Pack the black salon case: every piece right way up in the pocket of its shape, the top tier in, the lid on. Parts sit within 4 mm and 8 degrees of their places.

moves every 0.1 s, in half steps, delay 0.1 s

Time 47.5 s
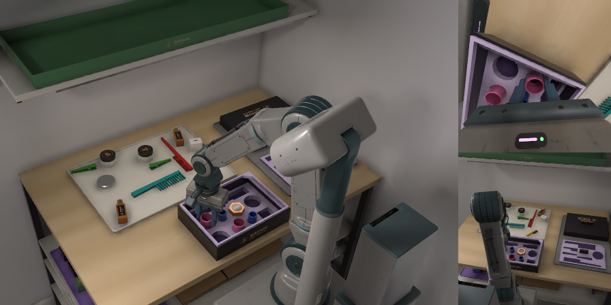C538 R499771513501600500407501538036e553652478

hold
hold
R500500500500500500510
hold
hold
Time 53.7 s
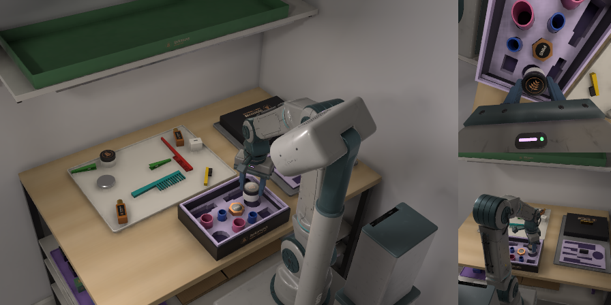C538 R532764539500600500407500537049e563651477

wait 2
R500498500
hold
R501500502
R499502503499500498500
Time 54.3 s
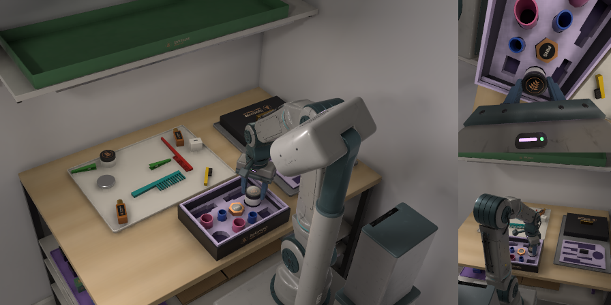C538 R533766539500600500407500537049e562651477

R499506503
R498510501
R500512500
R500510500
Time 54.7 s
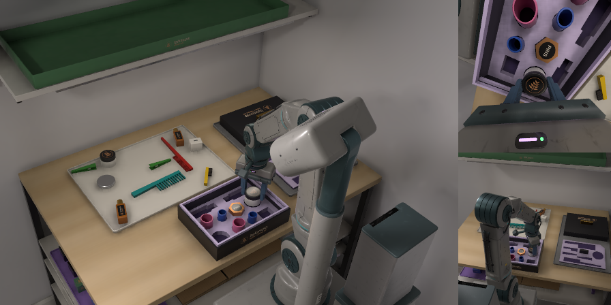C538 R533767539501600499407501537049e561651479

R501510502
R502512499
R502512499
R500512500
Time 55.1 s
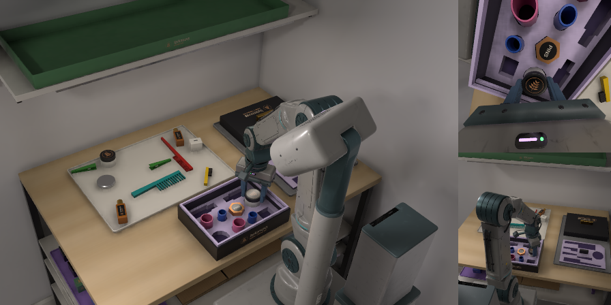C538 R533770539501600499407501537049e560651480

R500510500
R500506500
hold
hold
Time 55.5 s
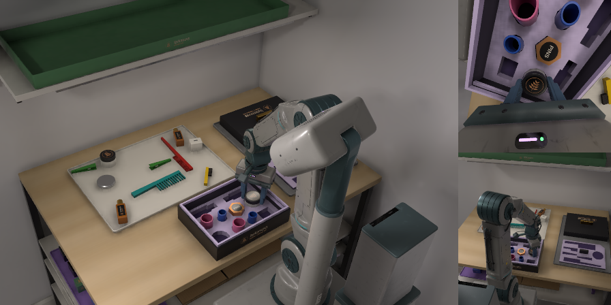C538 R533771539501600499407501537049e559651482

R500500500500500500510
R500500500500500500509
R500498500
R500480500
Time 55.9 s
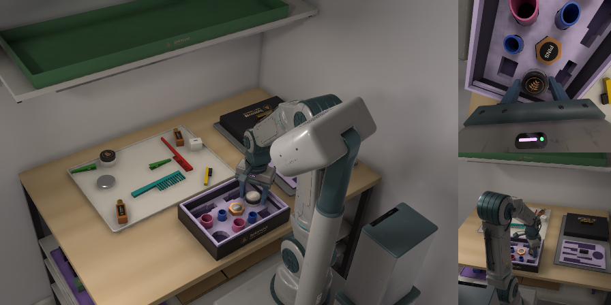C538 R533771539501600499407501537058e559652482

R498456501
R488432516498506501500
R474422538495514503500
R453442566491526505500
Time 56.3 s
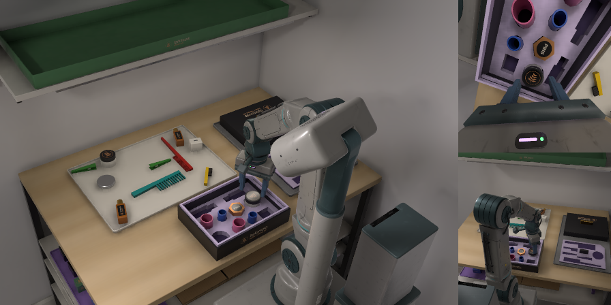C538 R531762541500600499408501540058e562651478

R437476587490534506496
R426500600488538507500
R425506603489538509494
R427504602490538510500
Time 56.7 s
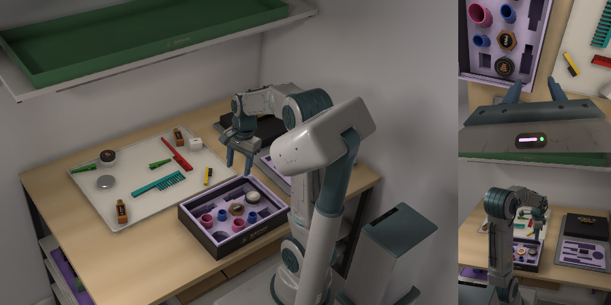C538 R519756558495600492420501559048e554653490

R425504603490538510495
R425504606490538510500
R425504606493540511500
R425502606494540513500
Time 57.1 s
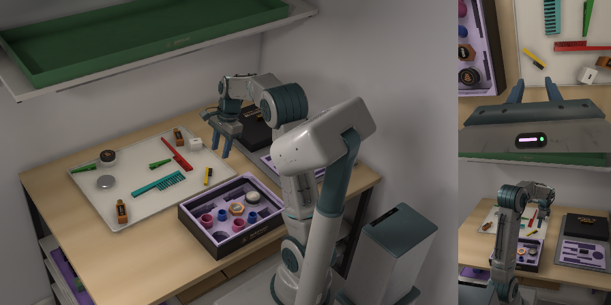C538 R504757579486598487438502578043e543662509

R424502604495540515500
R430510595495536512500
R438518584497532511500
R455524563498522508500
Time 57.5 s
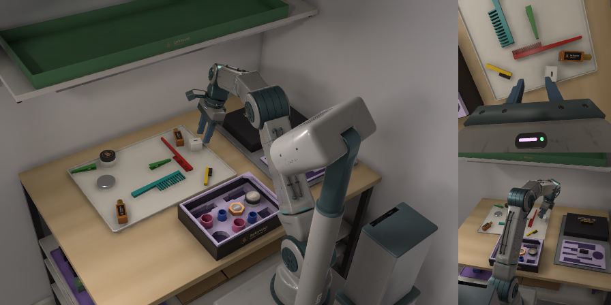C538 R489758598475596487460502592043e535674525

R472528539500514507500
R485522518
R495510507501504502500
R499500503
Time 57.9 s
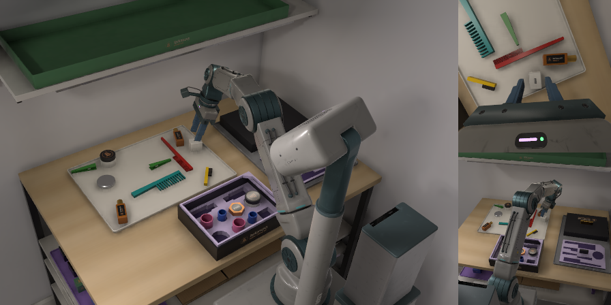C538 R484763605471595489468501595043e531682532

hold
hold
hold
R502514499
R502528499
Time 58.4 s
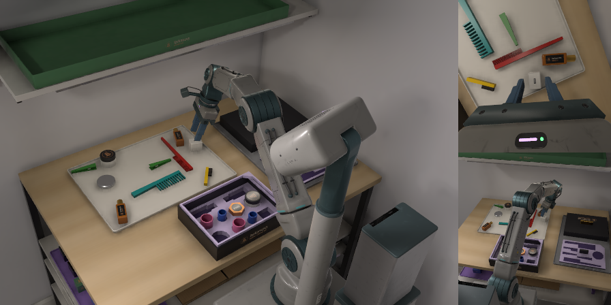C538 R484763606471595489469501595043e531682533

R500538500
R500538500
R500530500
R500520500500500500460
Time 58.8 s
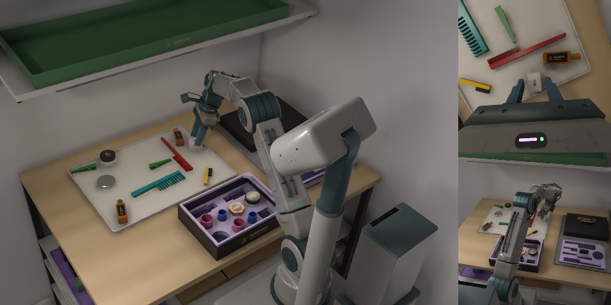C538 R484769605470595489469501595043e531684534

R500508500500500500460
R500502500500500500465
hold
R502498499
R504478495
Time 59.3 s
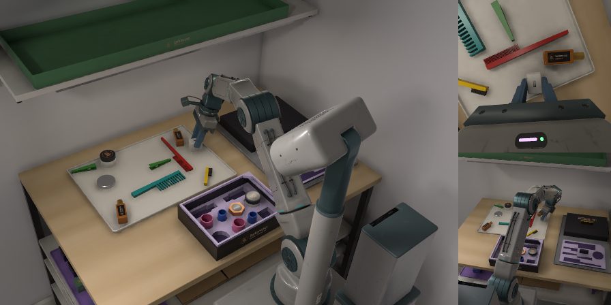C538 R484772605470595489469501595029e530685534

R511454487
R532446456502494499500
R556454421500490500500
R572464401500488500500
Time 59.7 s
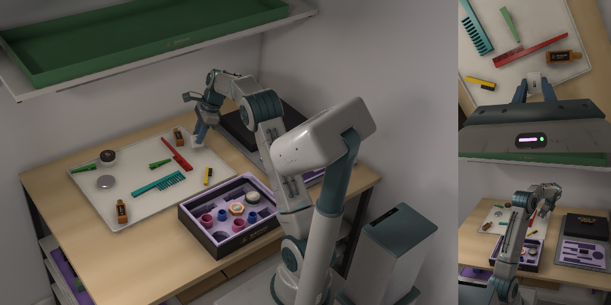C538 R486765602471595489468501595029e533680530

R576470396500486500500
R578474395499486498500
R577474393497486499500
R578472395497486499500
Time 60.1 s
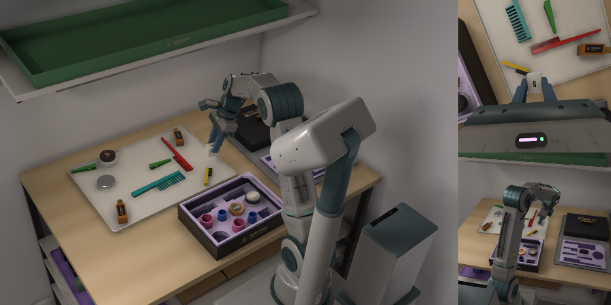C538 R501759582472595487459500591029e543664514

R575474394497486499500
R577480393499486498500
R577488393499486498500
R580494394499486498500
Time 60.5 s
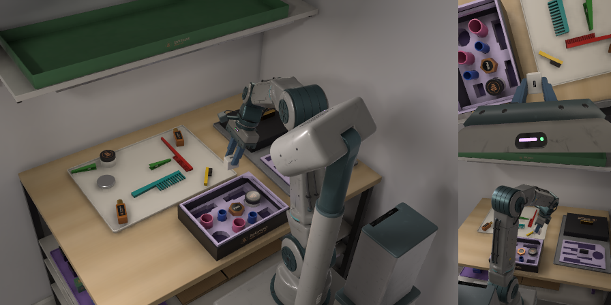C538 R517754561473595484451500587029e554655496

R580500394497486499500
R580502394498486501500
R577510398500486500500
R561532417499490498500
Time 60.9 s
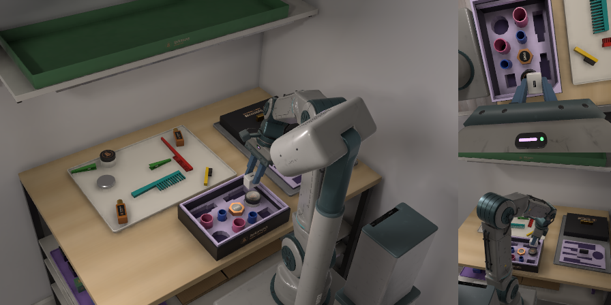C538 R532753540474595482443500582029e564651477

R543556443499492498500
R522562471
R513548486
R504526495
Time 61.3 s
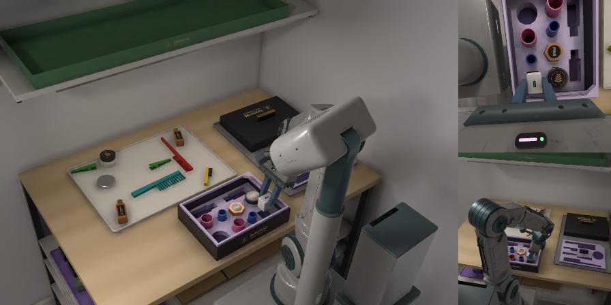C538 R542762527476595480438501579029e567651471

hold
hold
hold
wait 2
R498502501
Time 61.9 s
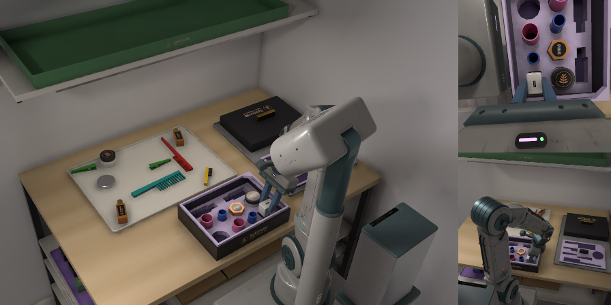C538 R542766527476595480438501579029e567651473

R499504503500498500500
R499508503
R500510500
R499512498
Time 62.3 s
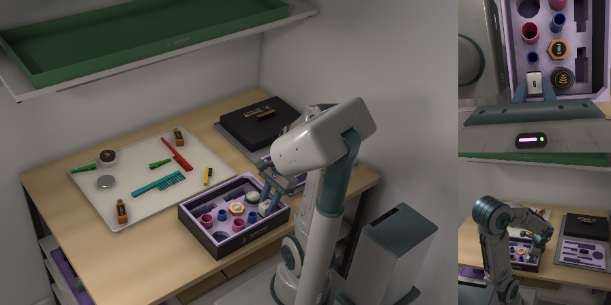C538 R542767527476595480438501578029e566651474

R500512500
R500512500
R500512500
R500512500
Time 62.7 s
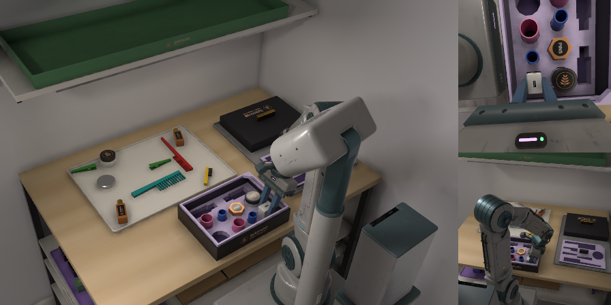C538 R542769527476595480438501578029e565651476

R500512500
R500508500
hold
hold
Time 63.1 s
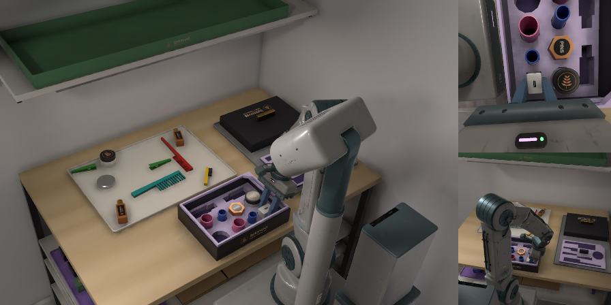C538 R542771527476595480438501578029e565651478

R502500499500500500510
R500500500500500500509
hold
hold
R500498500
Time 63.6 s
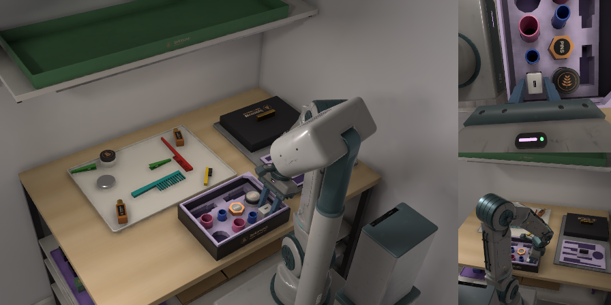C538 R542771527476595480438501578038e565651478

R500476500
R498450504
R481432523502504499500
R459430549501506497500
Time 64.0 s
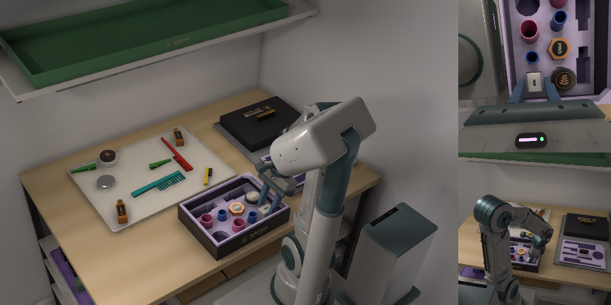C538 R542766527476595480438501578038e566651475

R434452577501508497500
R419480595502510496507
R413500605502512496500
R411504606502514496513
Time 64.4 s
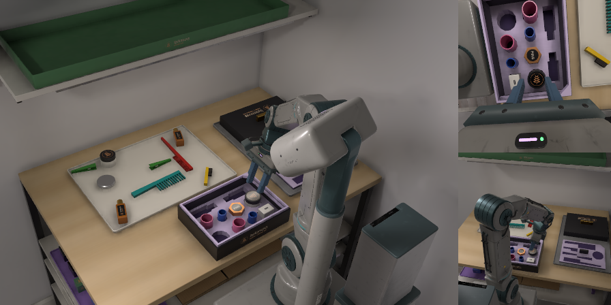C538 R531757540477596483442501581045e563651480

R411504606502514496500
R411504606504512495514
R411502606505512497500
R411502606505512497513
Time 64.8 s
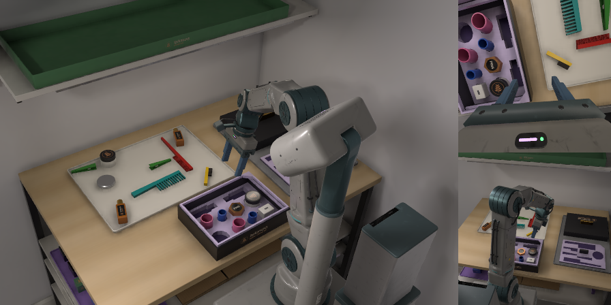C538 R513757561479597486449502586072e551656498

R413502605502512496500
R414504607502512496511
R414504607502514496500
R412502608504514495500
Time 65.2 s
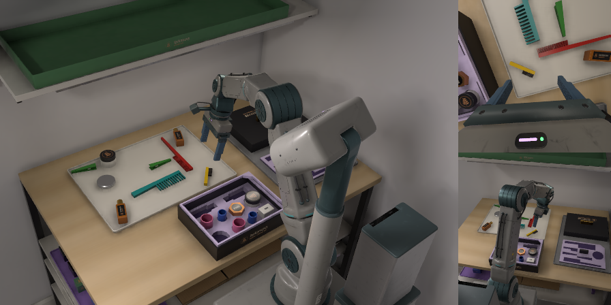C538 R495757582481598489457502590096e538666514

R412504608504512495500
R412504604505512497500
R420510594503510498500
R430518582502510496500
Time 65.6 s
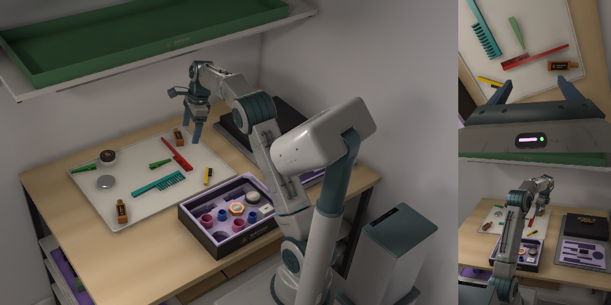C538 R478758603484598492465502594096e525683530

R453528562
R470532540502504499500
R488522519
hold
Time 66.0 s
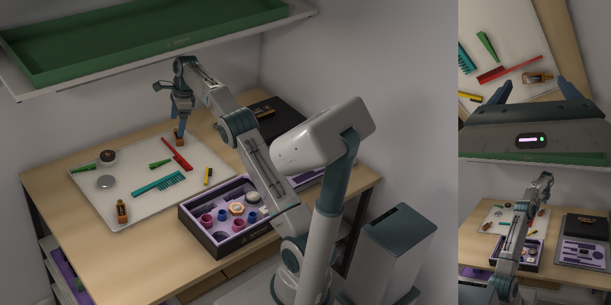C538 R467762616485599494469502595096e518705542

hold
hold
hold
R501514502
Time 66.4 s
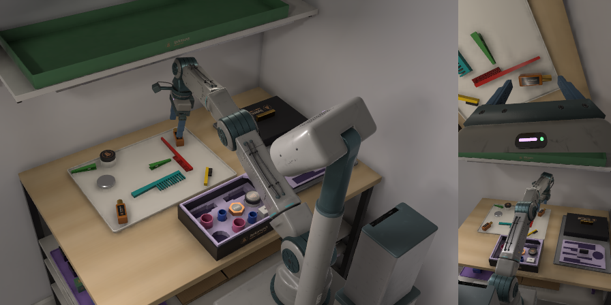C538 R466764617485599494470501595096e518707543

R501528502
R501540502
R500540500
R500530500
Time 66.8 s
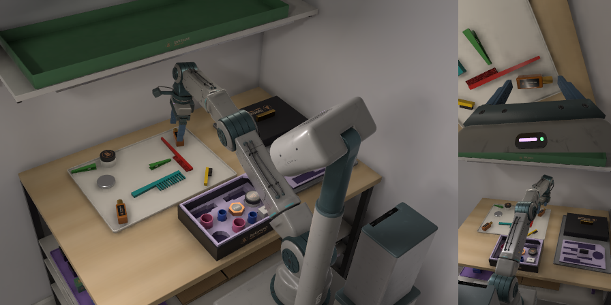C538 R467769617485599494470501595096e518707543

R500520500500500500460
R500508500500500500460
R500504500500500500460
R500504500500500500490
R500500500500500500490
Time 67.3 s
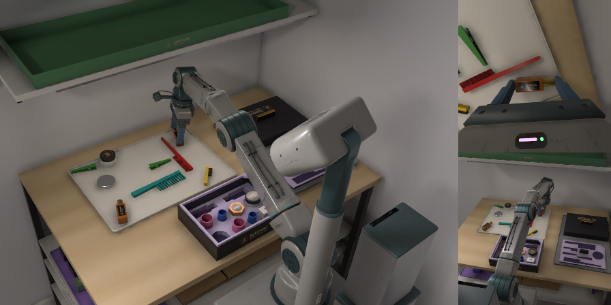C538 R466772617485599494470501595083e517708543

R501480495500496500490
R508456486500490500500
R531446457500468500500
R553456428500446500500
R567464408500434500500
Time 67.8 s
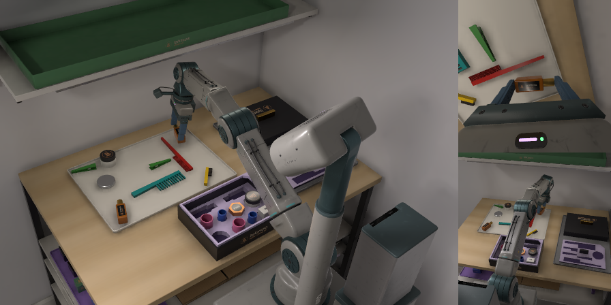C538 R469766614486599493461501592083e519701540

R571468406500430500500
R571472406499430498500
R571472406499430498500
R570472405499430498500
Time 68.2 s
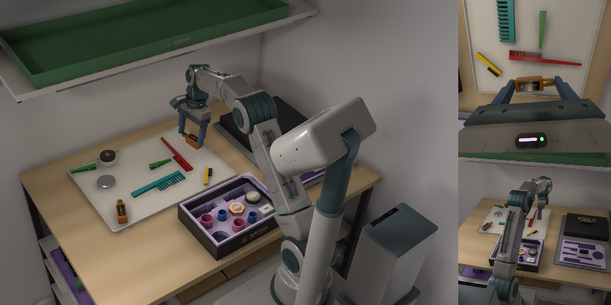C538 R482760595490599488423500564083e528679527

R571472406499428498500
R569472407499428498500
R570472409499430498500
R570472409497430499500
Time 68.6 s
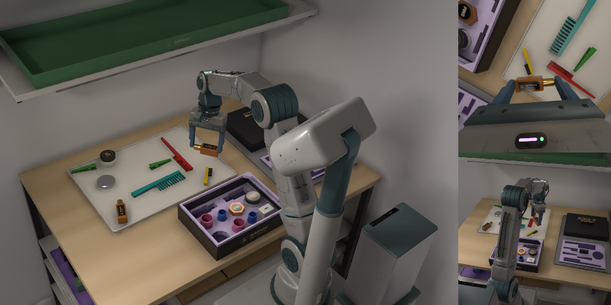C538 R496754576497599485402500520083e539665513

R569472407497430499500
R570472409499430498500
R568478410499430498500
R559502422499438498500
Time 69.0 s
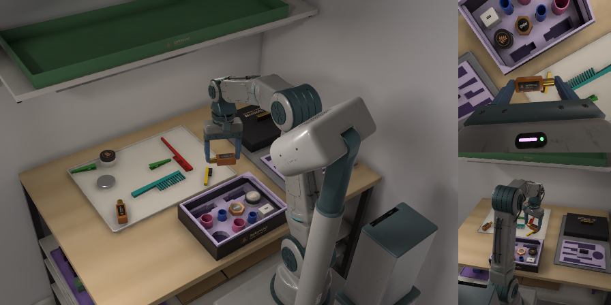C538 R510749558504599485404500472083e550656498

R547534438499450498500
R532568463499470498500
R517584481500484500500
R504576495
